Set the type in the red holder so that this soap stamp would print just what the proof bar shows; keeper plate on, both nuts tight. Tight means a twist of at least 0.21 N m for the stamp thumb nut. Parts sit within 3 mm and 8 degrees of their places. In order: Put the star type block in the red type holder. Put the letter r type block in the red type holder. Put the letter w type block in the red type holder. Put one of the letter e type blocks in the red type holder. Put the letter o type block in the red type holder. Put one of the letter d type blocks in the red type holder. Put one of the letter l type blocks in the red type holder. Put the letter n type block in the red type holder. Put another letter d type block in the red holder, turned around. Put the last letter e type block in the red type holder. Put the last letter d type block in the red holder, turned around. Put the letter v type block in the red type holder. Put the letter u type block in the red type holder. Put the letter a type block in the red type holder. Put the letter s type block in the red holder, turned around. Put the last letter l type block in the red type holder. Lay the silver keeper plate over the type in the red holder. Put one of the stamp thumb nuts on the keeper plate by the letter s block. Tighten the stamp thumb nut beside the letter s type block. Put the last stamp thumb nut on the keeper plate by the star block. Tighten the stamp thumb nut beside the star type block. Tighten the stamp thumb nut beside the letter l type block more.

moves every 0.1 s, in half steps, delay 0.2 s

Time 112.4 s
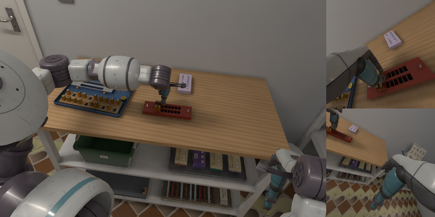C544 R588649333499600500543500590119t521487652i530630654m506630655e557673231 L511692467500600500499500400002t522458653i525428655m509444579e395644451

L500512500
L500512500
L500510500e498500501
L500508500e498498501
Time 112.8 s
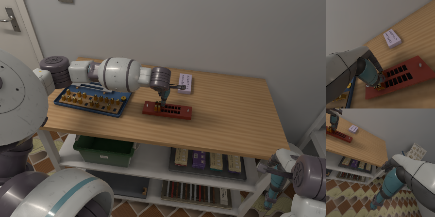C544 R588649333499600500543500590119t521487652i530630654m506630655e557673231 L511695467500600500499500400002t522458653i525428655m509444579e395645451

Le498498501
hold
hold
Lt502492498i501508498
Lt500499500i500500501
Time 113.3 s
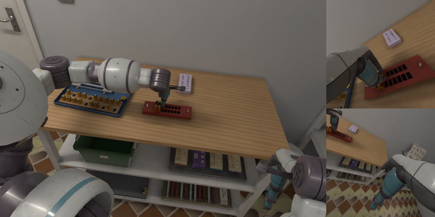C544 R588649333499600500543500590119t521487652i530630654m506630655e557673231 L511696467501600500499500400002t522458653i525428655m509444579e395645451

Lt500501500i500499500
hold
Lt500501500i500500499
L500502500t500501500i500499500
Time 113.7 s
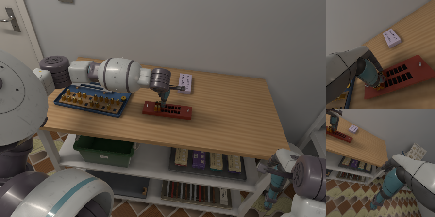C544 R588649333499600500543500590119t521487652i530630654m506630655e557673231 L511696467500600500499500400004t522460653i525426655m509444579e395645451

Lt500501500
Li500499500
L500496500
L500490500
L500480500i499498500m500501505
L500474500m500502509
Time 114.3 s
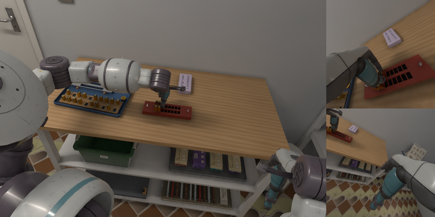C544 R588649333499600500543500590119t521487652i530630654m506630655e557673231 L511696467500600500499500400006t522461653i525425655m509444579e395645451

L496468499i499498500m500501509
L485466499
L462470501m499499504e463482511
L436480504498502501500e435486514
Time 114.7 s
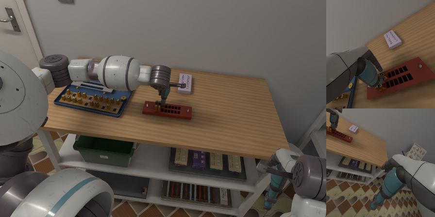C544 R588649333499600500543500590119t521487652i530630654m506630655e557673231 L511691467501600500499500400006t522461653i524423655m509446587e395643452

L411488506m500500503e414492515
L396494505m500500502e398500513
L391500504500502500500m500500502e391504509
L391500504e387506504
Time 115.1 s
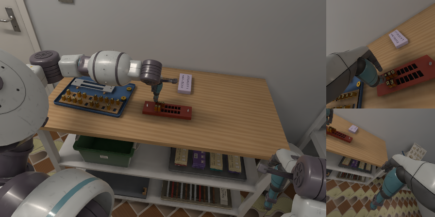C544 R588649333499600500543500590119t521487652i530630654m506630655e557673231 L499686468501600500498500400007t522461653i523422655m508445591e383641454

L391500504498504501500e389502499
L391500504e385498494
L391500504499504503500e388498489
L389500505e388498482
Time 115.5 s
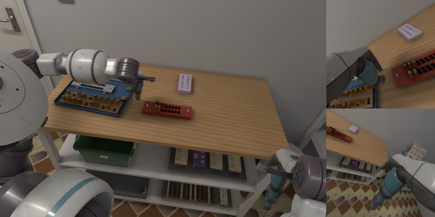C544 R588649333499600500543500590119t521487652i530630654m506630655e557673231 L477686469501600500496501400007t522461653i523422655m508445593e361642455

L389502505499502503500e386496477
L391500504498502501500e386494470
L391502504498504501500e386494464
L391500504e385494458
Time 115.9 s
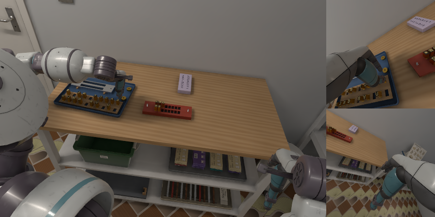C544 R588649333499600500543500590119t521487652i530630654m506630655e557673231 L455686470501600500494501400007t522461653i523422655m508445593e337641452

L391500504498502501500e385492451
L391500504500504500500e389488444
L391500504
L391500504
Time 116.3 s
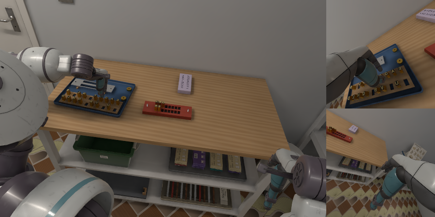C544 R588649333499600500543500590119t521487652i530630654m506630655e557673231 L433686471501600500492500400007t522461653i523422655m508445593e314640444

L391500504498502501500
L391502504498504501500
L391504504
L394506506500502500500
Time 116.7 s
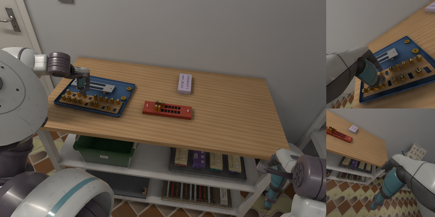C544 R588649333499600500543500590119t521487652i530630654m506630655e557673231 L410686472501600500490500401007t522461653i523422655m508445593e292638430

L404514504
L423520504
L450526503
L475526502
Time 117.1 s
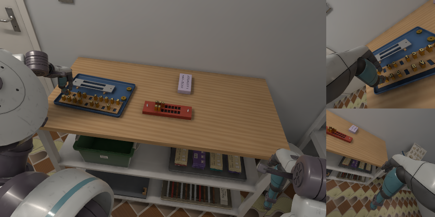C544 R588649333499600500543500590119t521487652i530630654m506630655e557673231 L389688473500600500488500401007t522461653i523422655m508445593e274635413

L492520501
hold
hold
hold
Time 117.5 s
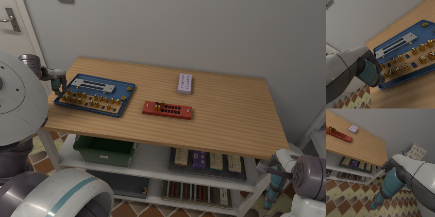C544 R588649333499600500543500590119t521487652i530630654m506630655e557673231 L382693473500600500488500401007t522461653i523422655m508445593e269634407

L500510500t500504500i500496500
L500518500
L498524501
L498522501
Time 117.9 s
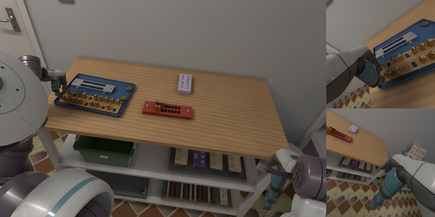C544 R588649333499600500543500590119t521487652i530630654m506630655e557673231 L382694473500600500488500401010t522463653i524421655m508445593e269635406

L500514500
hold
hold
L500500500
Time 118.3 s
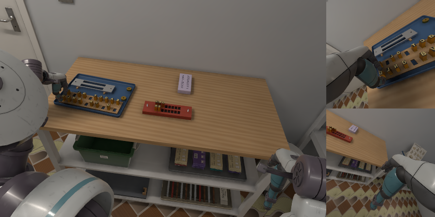C544 R588649333499600500543500590119t521487652i530630654m506630655e557673231 L382698473500600500488500401013t521465653i524419655m508445593e269635406

Lt500498500i500502500
Lt500495500i500505500
hold
Lt500496500i500505500
Lt500497500i501505500
Lt500497500i501505500
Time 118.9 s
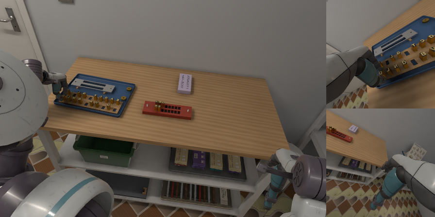C544 R588649333499600500543500590119t521487652i530630654m506630655e557673231 L382698473500600500488500401007t522461653i524423655m508445593e269635407

Lt500496500i500501500
Lt500495499i500506498m500501499
Lt501489497i502513496m500501496
Lt501485494i503519493
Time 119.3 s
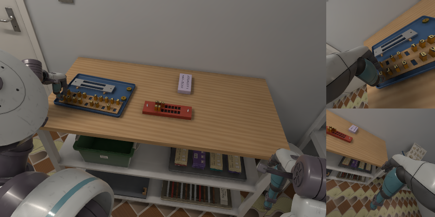C544 R588649333499600500543500590119t521487652i530630654m506630655e557673231 L382698473500600500488500401003t522459653i524425656m508445593e269635407

Lm500500496
L500494500t501483495i503518494m500500496
L500488500t502483495m500500496
L500480500m500500496
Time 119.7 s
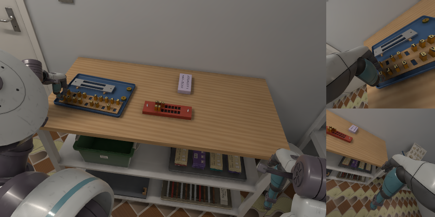C544 R588649333499600500543500590119t521487652i530630654m506630655e557673231 L382698473500600500488500401001t522458653i524427655m508446589e269635407

L499476498
L499470498m500500496
L500462500
L506454500m500500496e505488507
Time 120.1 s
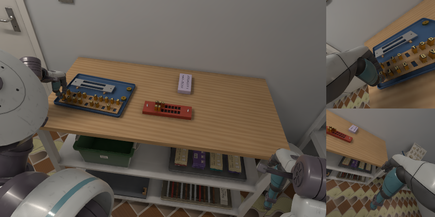C544 R588649333499600500543500590119t521487652i530630654m506630655e557673231 L382694473500600500488500401001t521458653i524427655m508446584e269635406

L516452498e510486516
L543458495501500502500m500499498e529494541
L571470492503500501500e550506563
L596482489
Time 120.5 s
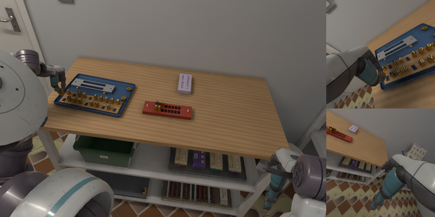C544 R588649333499600500543500590119t521487652i530630654m506630655e557673231 L383686473501600500488500401001t521458653i524427655m509446580e269633407

L608494487502498499500
L612498486
L612500486504496501500
L612500486e610510582
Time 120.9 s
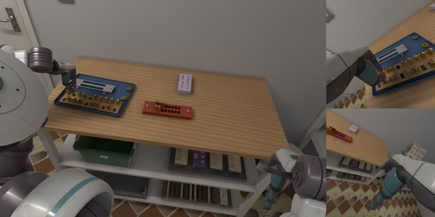C544 R588649333499600500543500590119t521487652i530630654m506630655e557673231 L400681471501600501489501401001t521458653i524427655m509445579e282635422

L612500486504498501500e609506574
L612498486504498499500e612506566
L611500484506498498500e616510559
L611502484506498500500e619510554
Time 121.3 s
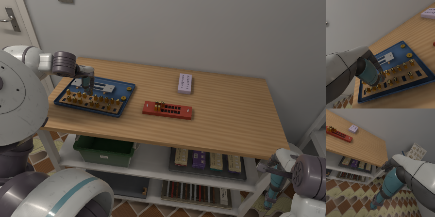C544 R588649333499600500543500590119t521487652i530630654m506630655e557673231 L423681468500600504491504401001t521458653i524427655m509445579e304637439

L610500487e624508545
L612500486504496499500e624508539
L612498486504496499500e619506532
L610500487504498499500e623500524
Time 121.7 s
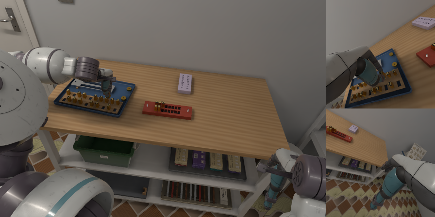C544 R588649333499600500543500590119t521487652i530630654m506630655e557673231 L446681465501600507492507401001t521458653i524427655m509445579e329639450

L610500487506498498500e619502518
L610500487506498498500e618502511
L611500484504498499500e618502505
L611502484504498501500e616502499
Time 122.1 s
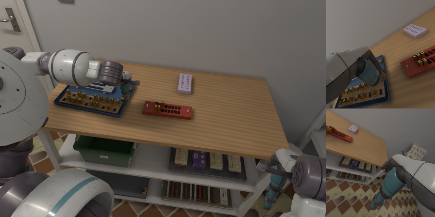C544 R588649333499600500543500590119t521487652i530630654m506630655e557673231 L468681462501600509495509401001t521458653i524427655m509445579e354640455

L610502487e614500494
L605504486504498499500e609498489
L597506487504498499500e599500486
L581508490e578502485
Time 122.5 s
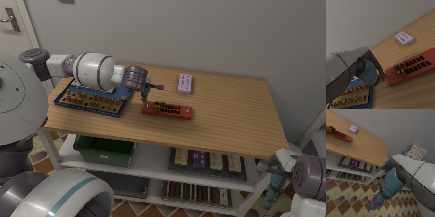C544 R588649333499600500543500590119t521487652i530630654m506630655e557673231 L491682459501599512496512401001t521458653i524427655m509445579e378640455

L561512493e557506486
L537516496e531508491
L516518498501500497500
L504512501
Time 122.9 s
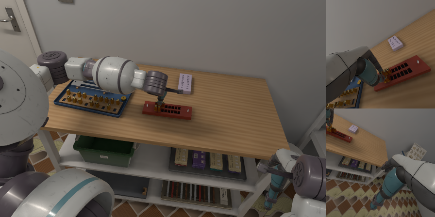C544 R588649333499600500543500590119t521487652i530630654m506630655e557673231 L508683457500599513497513401001t521458653i524427655m509445579e395640452

hold
hold
hold
hold
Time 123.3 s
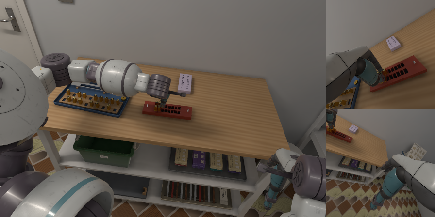C544 R588649333499600500543500590119t521487652i530630654m506630655e557673231 L511686457501599514498514401001t521458653i524427655m509445579e397642451

L499502503502498499500
L498504505503498497500
L499508504
L499510503t504483495
L500512500
